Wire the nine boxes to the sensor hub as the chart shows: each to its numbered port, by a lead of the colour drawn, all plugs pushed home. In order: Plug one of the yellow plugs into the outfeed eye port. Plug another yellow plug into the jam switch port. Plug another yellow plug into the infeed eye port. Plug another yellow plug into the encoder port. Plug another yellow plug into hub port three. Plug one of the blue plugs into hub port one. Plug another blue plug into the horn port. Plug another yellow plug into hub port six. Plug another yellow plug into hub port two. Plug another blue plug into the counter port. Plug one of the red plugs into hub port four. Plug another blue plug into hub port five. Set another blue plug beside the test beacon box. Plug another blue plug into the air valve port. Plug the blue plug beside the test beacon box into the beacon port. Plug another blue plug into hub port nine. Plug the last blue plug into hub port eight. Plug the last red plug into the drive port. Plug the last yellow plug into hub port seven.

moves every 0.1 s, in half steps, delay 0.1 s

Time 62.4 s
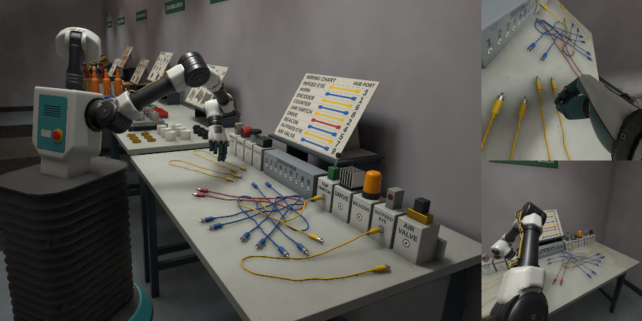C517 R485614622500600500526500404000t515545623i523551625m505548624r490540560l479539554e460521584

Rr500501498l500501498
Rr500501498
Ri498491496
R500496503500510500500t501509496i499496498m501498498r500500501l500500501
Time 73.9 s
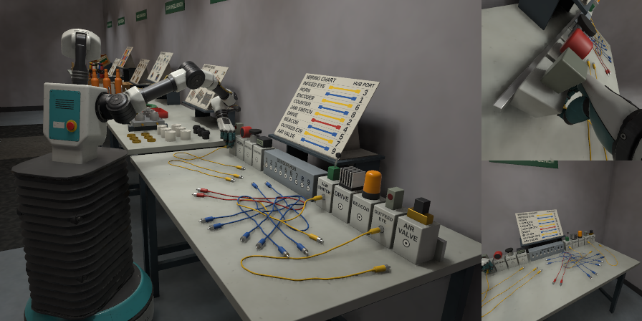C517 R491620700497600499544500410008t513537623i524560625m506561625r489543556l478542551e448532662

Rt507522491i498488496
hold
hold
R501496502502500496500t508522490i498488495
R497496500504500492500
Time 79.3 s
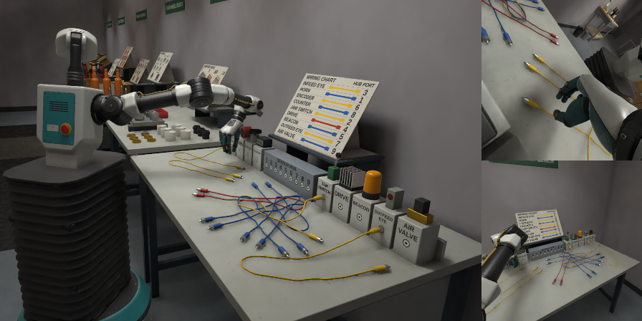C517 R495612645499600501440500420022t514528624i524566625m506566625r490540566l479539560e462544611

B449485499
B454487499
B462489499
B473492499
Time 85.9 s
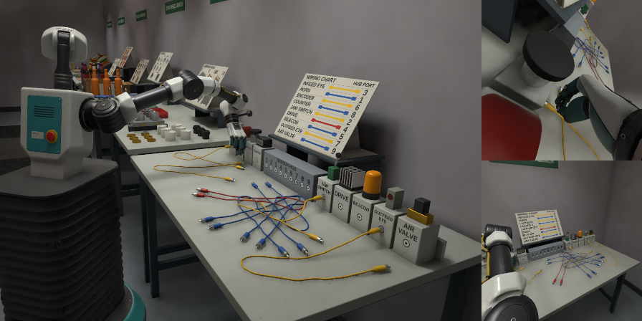C517 R504618658496600498544500410000t516544621i522552624m506551622r490542556l478542550e450538622

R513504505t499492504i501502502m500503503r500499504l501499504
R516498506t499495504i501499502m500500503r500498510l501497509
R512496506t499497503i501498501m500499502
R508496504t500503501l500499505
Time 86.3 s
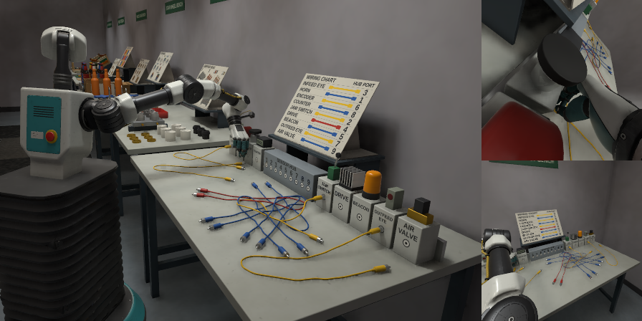C517 R507620659496600498544500410000t515539624i524553626m506552625r490541563l479539557e450543624

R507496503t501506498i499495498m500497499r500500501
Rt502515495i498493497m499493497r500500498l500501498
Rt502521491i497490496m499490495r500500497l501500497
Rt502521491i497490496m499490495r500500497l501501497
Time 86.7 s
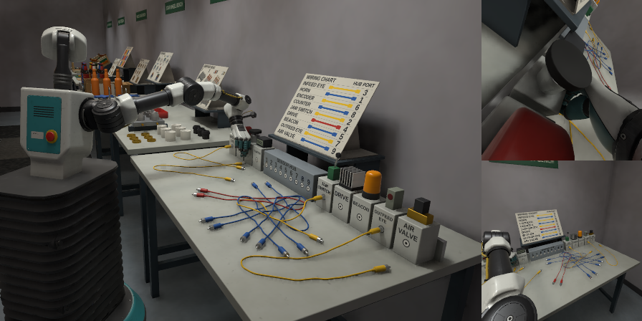C517 R509620660496600498544500410000t515542624i523550625m506549625r490541565l479539558e450545625

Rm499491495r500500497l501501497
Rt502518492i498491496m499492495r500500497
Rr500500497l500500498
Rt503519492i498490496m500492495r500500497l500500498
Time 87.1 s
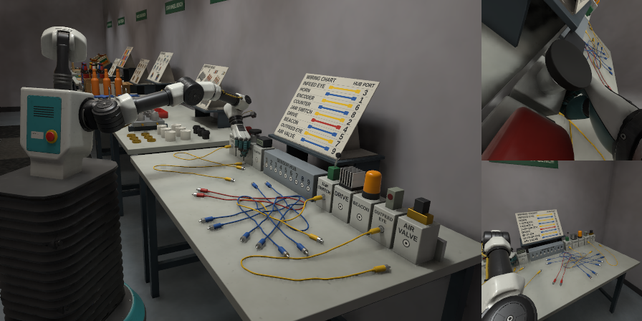C517 R509620660496600498544500410000t515544623i523549625m505549624r490541561l479540555e450545625

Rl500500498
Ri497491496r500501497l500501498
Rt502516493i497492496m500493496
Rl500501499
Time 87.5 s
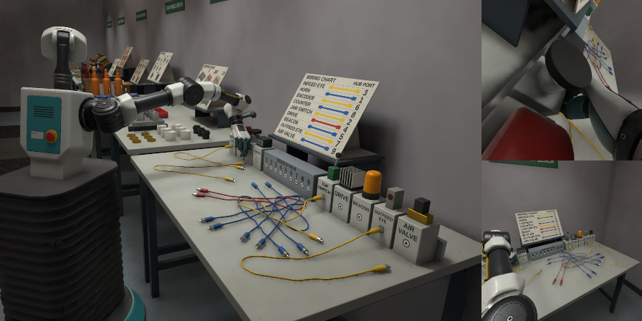C517 R509620660496600498544500410000t515545623i524549625m505549624r490541558l479540552e450545625

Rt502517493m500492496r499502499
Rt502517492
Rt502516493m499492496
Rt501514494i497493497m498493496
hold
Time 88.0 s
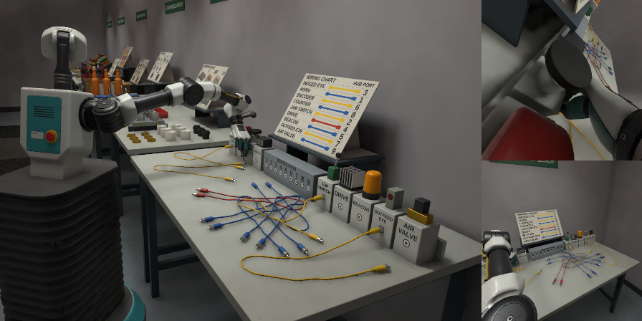C517 R509620660496600498544500410000t516544624i525550625m508549625r490543556l478541551e450545625

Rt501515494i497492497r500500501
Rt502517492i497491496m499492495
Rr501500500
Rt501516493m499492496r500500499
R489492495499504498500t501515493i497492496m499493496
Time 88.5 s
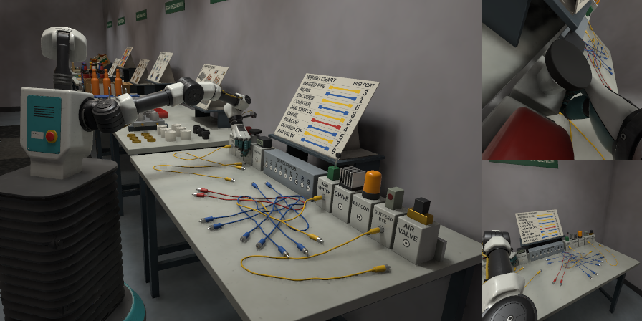C517 R509620660496600498544500410000t516545623i525549625m507549624r490543557l478541552e450545625

R469478483500514497500t500506497i498499499m499500498r500499502l500500501
R449464472502524496500t499492500i499509500m500510500r500498507l500499503
R440458466504528495500t499484501i500514501m500515501r500499505l500498505
R444464469501526494500t499484502i501512501m500514502
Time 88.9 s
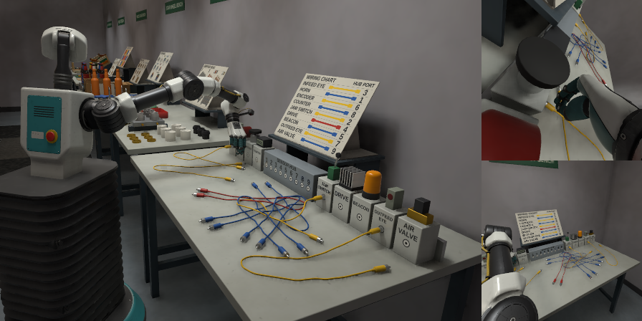C517 R502616657498600499534500406000t516542623i524554625m507555624r490541561l478541554e450539622

R465478481i499508500r500500502
Rm499503500l501500502
Ri499502500r500500502
Rr500500502l501500502
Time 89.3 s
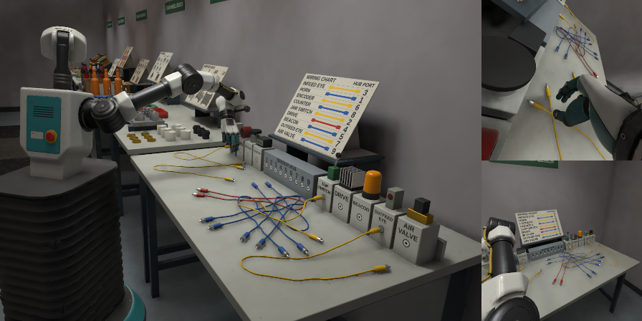C517 R497613654500600500525500403022t515528625i523565625m506566625r490541564l478539557e450533617

Rl500500502
hold
Rr500499501
R507514503
R521538505
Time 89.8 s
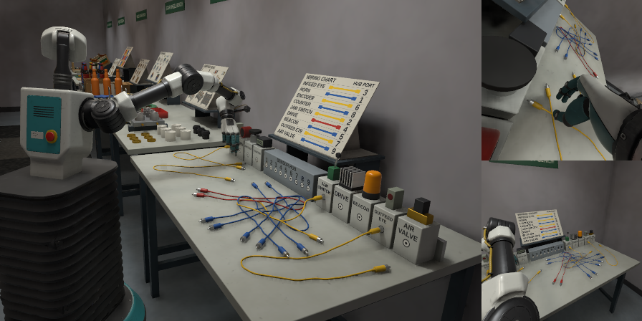C517 R497613654500600500526500403023t515528625i524566626m506566625r490541566l478539559e450533617

R530562508
R533572509503500500500
R522562507
R508538501
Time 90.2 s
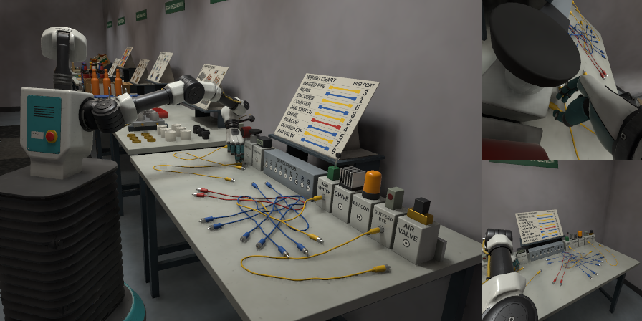C517 R503626656499600500525500403023t515528625i524566626m506566625r490540566l478539560e451543623

R499514498
R496502498
hold
hold
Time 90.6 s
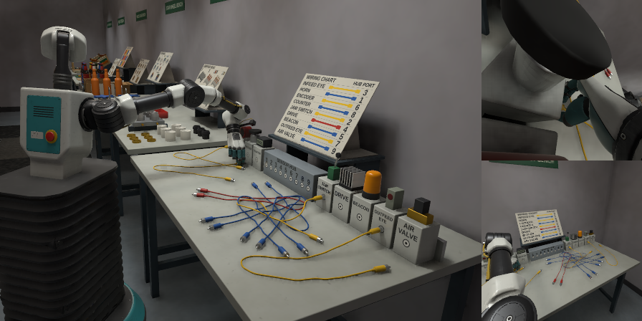C517 R504629656500600501525501403023t515528625i524566625m506566625r490540566l478539560e451547624

Rt500506500i500495500m500495500
hold
Rt500506500i500494500m500495500
Rt500506500i500494500m500495500
Rt500506500i500494500m500495500
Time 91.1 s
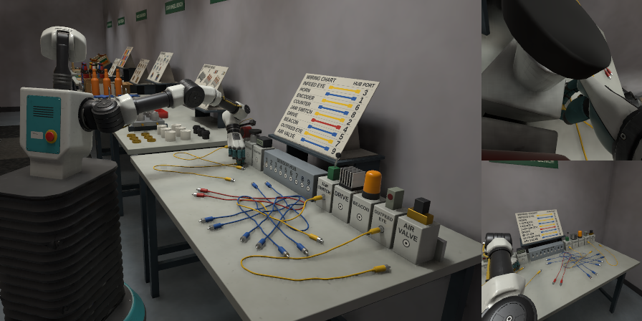C517 R504629656500600501525501403014t515532625i524561626m506561625r490540566l478539560e451547625

Rt500504499i500498499m500499499
Rt501512496i499495498m500496498r500500498l501500499
Rt502520492i498492496m500493496r500500497l501500497
Rt503524490i498490496m499490495r500500497
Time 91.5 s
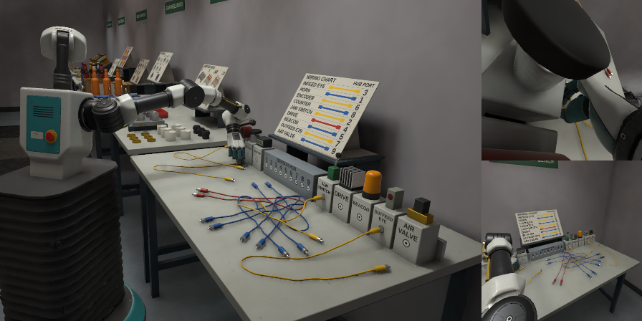C517 R504629657500600501525501403012t515533625i524559626m506560626r490540566l478539560e451547625

Rt503522491i498489496r500500497l501500497
R497498495m499489495r500500497
R495492496t503522492r500500497l500500498
R495482496m500490496r500500497l500500498
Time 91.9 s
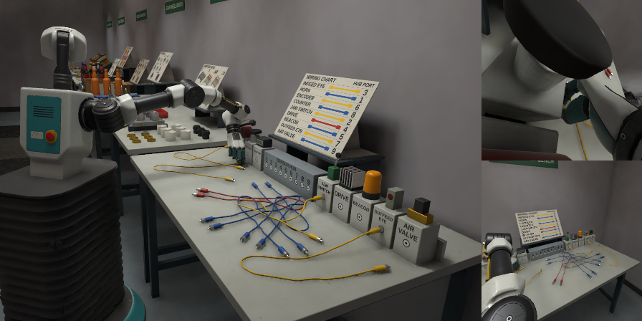C517 R504629657500600501526501403009t515535624i524559625m506559625r490540562l479539556e451547625

R496466498
R498452497i498489496r500501497l500501498
R498446497
R489450495499496498500
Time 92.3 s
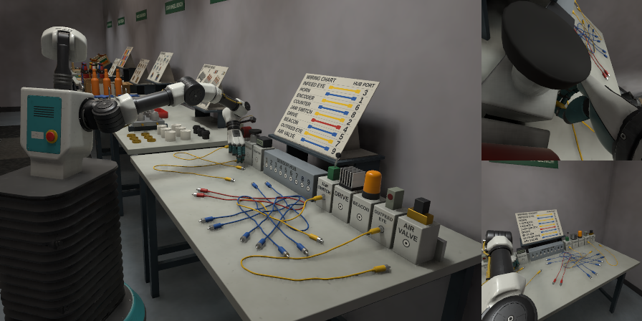C517 R504624656500600501525501403009t515535624i524559625m506559625r490540559l479540553e451544623

R464458491499482498500r499501499l500501499
R441464485500470500500
R436468481500468500500
R460482489500480500500m499489495r500502499l500501499
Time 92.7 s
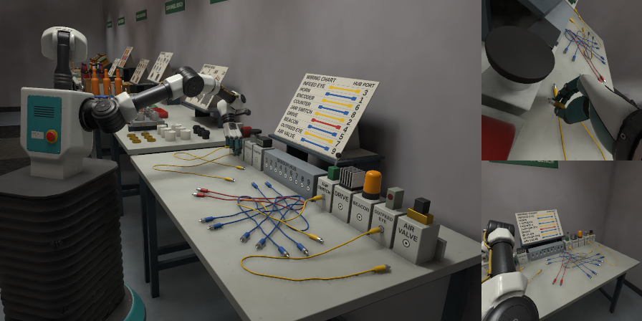C517 R500617655500600500533500406009t515535624i524559625m506559625r490541557l478541552e450533617

R485494496
hold
R499496498
hold
